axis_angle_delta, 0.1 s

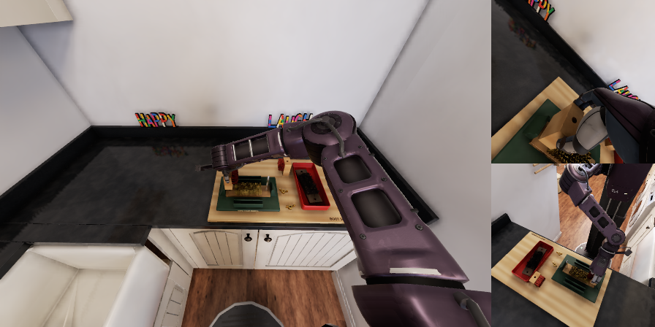R 567 28 140, -1 -3 -100, 100 -9 0, 49, tips 13 10 105, 20 71 105, 5 71 105, -8 35 47, -18 34 43. Camera 134 -8 622, 71 -5 -70, -7 -100 0

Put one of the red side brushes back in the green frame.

position: 0.0 0.0 -2.9; rotation: 0.30 -0.95 0.06 0.1; gripper: 3.4; thumb: 0.3 3.7 -1.1; index: -0.1 -2.0 -0.3; middle: -0.1 -2.0 -0.5; ring: 0.0 0.0 0.1; little: 0.0 0.0 0.0
